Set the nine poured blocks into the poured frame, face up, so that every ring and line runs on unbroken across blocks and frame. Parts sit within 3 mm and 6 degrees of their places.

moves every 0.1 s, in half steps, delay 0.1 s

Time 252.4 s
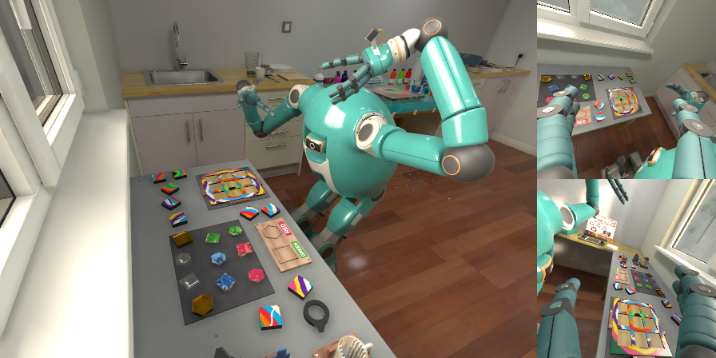C533 R494585510529508405412462470126t500425646i512574647m488574647e498644600 L542537433414549514497468595126t500575645i512426647m488426647e611565379

hold
R500494500e501490510 L502494500
R502480500500500502500e501466524 L504480502e502482500
R502464500e504446531 L504464502500500502500e504466502
R502450502e505434527 L504452502e508456503
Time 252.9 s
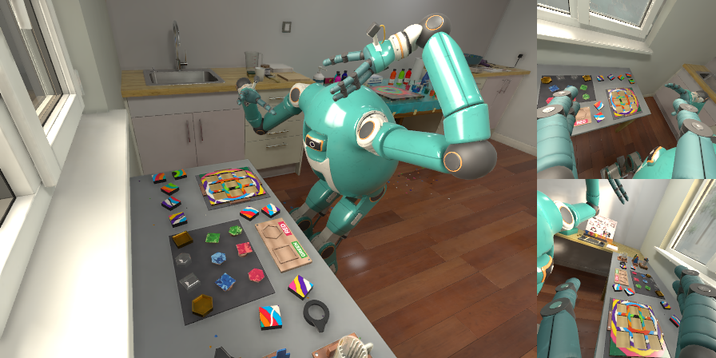C533 R494582510529508405413462470126t500425646i512574647m488574647e498640602 L542534433414549514497468595126t500575645i512426647m488426647e611563380

R502442502498500502500e503430523 L506444503498500502500e513446508
R502446500e506436519 L504446502e513448508
R502456500e511444511 L502456500e511458505
R500462500e515450510 L502460500e514462504
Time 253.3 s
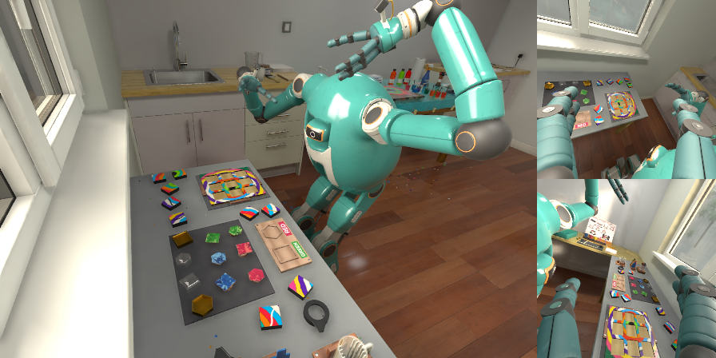C533 R495570510529507405413460470126t500425646i512574647m488574647e498625607 L543522434413548514498469595126t500575645i512426647m488426647e614552381

R500462500e515450508 L500462500e516462504
R500464500e517450508 L498464500e517462506
R498470500e521452509 L496470500e517466506
R496486500502500498500e527462507 L492484497502500498500e516476504
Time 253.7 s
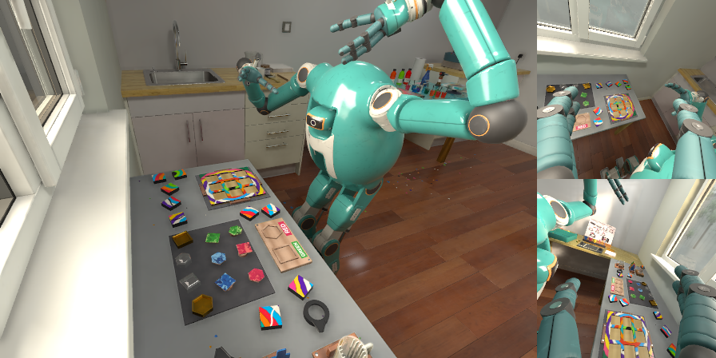C533 R495561510529507405413460470126t500425646i512574647m488574647e501614609 L543513434413548513498469595126t500575645i512426647m488426647e617542382

R494502497502500496500e519480506 L489500495502500496500e506492501
R494508497e507496505 L491506495
Re498502502
hold
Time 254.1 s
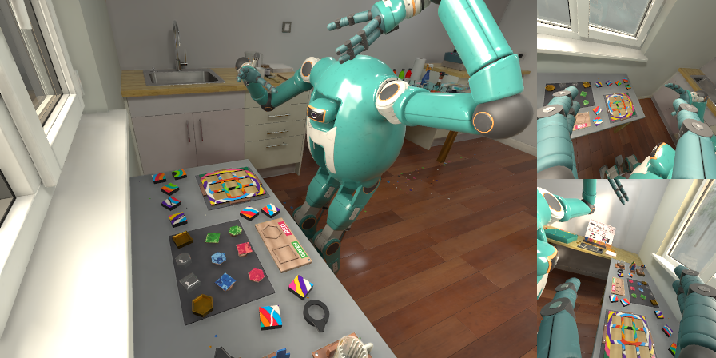C533 R493562510530507405412463470126t500425646i512574647m488574647e506609610 L541514433415550514497468595126t500575645i512426647m488426647e619540382

hold
R479492522502506498500 L500526482507488491500t500498500i500501500m500501500
R455488543504510496500 L495558459516476480500t500495502i500504502m500504502
R441486556506510497500 L490576446521468476500t500497500i500503500m500503500
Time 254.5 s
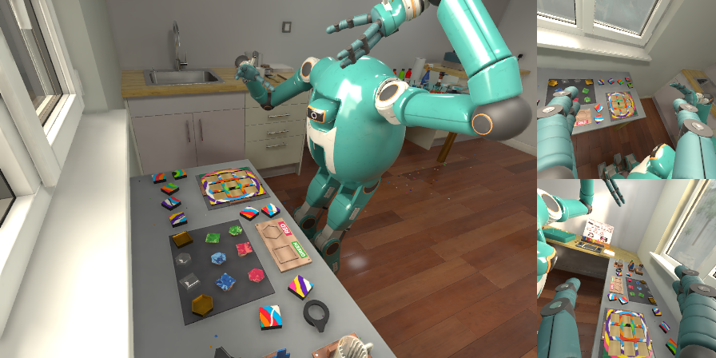C533 R489560515526509404411464473126t500425646i512574647m488574647e506607613 L541520428417555510486463592126t500573646i512427647m488427647e618543382

R437484559506512497500 L489584440523462475500t500496501i500503501m500503501
R441484554506512497500 L489586436521460476500t500488503i500509502m500509502
R452488545504510496500 L489586436519458478500t500497499i500503499m500503499
R473492525 L488586434520456480500
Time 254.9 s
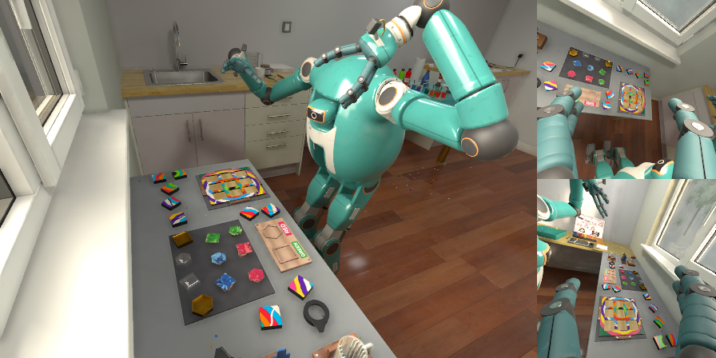C533 R477558525519513403408467478126t500425646i512574647m488574647e505603617 L539537416426567499458455578116t500566648i512433648m488433648e617552380

L488584434518454482500t500499497i500503498m500503498
L488586432518452482500t500499499e536514506
L488586434518454486500t500494500i500504500m500504500e537510508
L488586434518452488500t500497500i500505500m500505500
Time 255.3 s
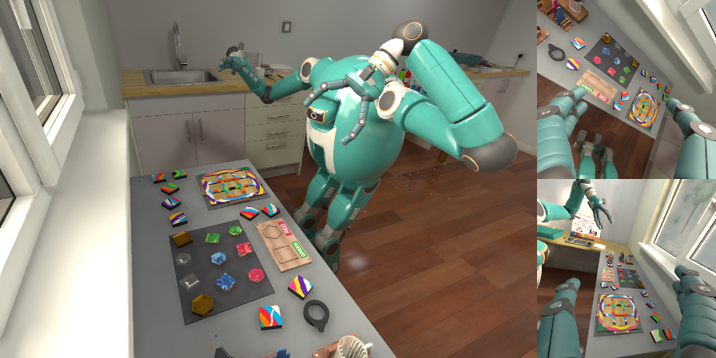C533 R474557527518513402408468479126t500425646i512574647m488574647e505601618 L536557401439578486428453550111t500565645i512437647m488437647e621559381

L486586434518452488500t500493500i500505500m500505500
L486588434518452488500t500498500i500505500m500505500
L487590436517450490500t500495500i500505500m500505500
L487590436517450490500t500494500i500505500m500505500
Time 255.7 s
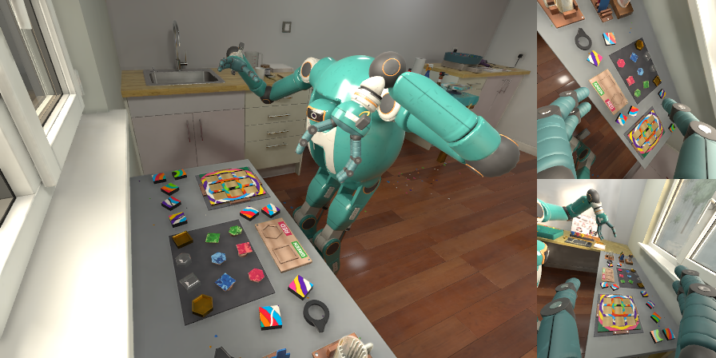C533 R474557527518513402408468479126t500425646i512574647m488574647e505601618 L534577386454586477411456514100t500559646i512442647m488442647e624562382

L487590436517450490500i500505500m500505500e486512496
L487590440519450490500t500493500i500505500m500505500e474522495
L487592442521450488500t500496500i500505500m500505500e462534496
L486592444524450487500t500494500i500505500m500505500
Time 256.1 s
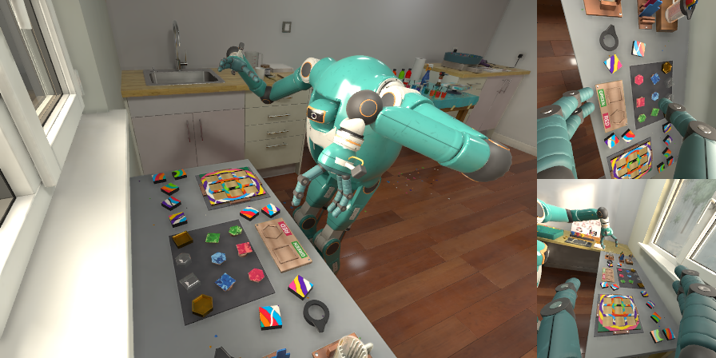C533 R475557527518513402408468479126t500425646i512574647m488574647e505601618 L531600370473593477412466468086t500552646i512448647m488448647e619567381

L488592448524452485500t500496500i500505500m500505500
L489594454526454483500t500494500i500505500m500505500
L489586458526456483500t500496500i500505500m500505500
L490576467526462483500t500499500i500505500m500505500
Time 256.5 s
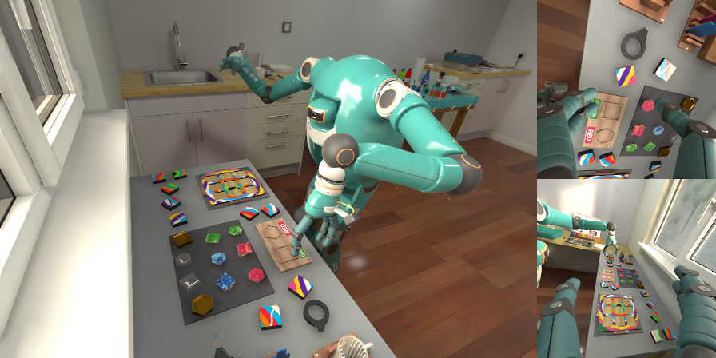C533 R475557527518513402408468479126t500425646i512574647m488574647e505601618 L530619361489599488424484437076t500547646i512453647m488453647e610574381

L493560475522470484500t500499500i500505500m500505500
L497534488511482489500t500499500i500504500m500504500
L500510496t500498500
Lt500497500
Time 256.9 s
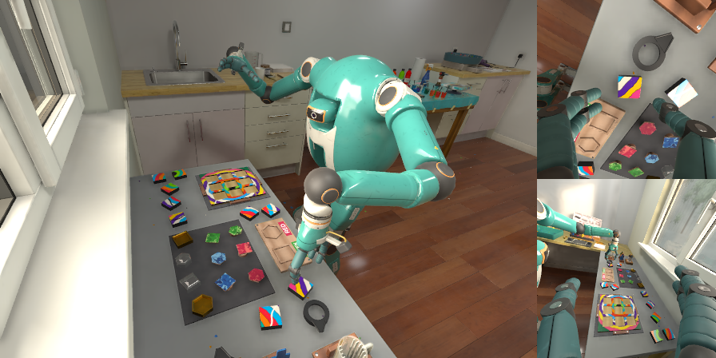C533 R474557527518513402408468479126t500425646i512574647m488574647e505601618 L529630357500600500437500422070t500545646i512458647m488458647e599580382

Lt500495500i500504500m500504500
Lt500497500i500502500m500502500
L498510498t500497500i500503500m500503500
L496520496t500499500i500500501m500500501
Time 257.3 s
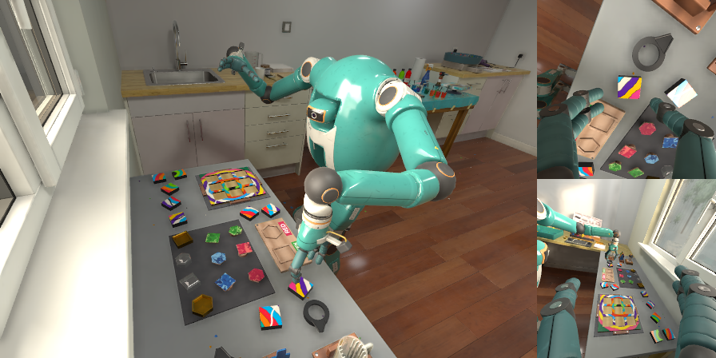C533 R475557527518513402408468479126t500425646i512574647m488574647e505601618 L529630357500600499437500422064t500541646i512461647m488461647e599580382

L496528496502502500500i500499500m500499500
L496532496i500499500m500499500
L496534498
L498532500
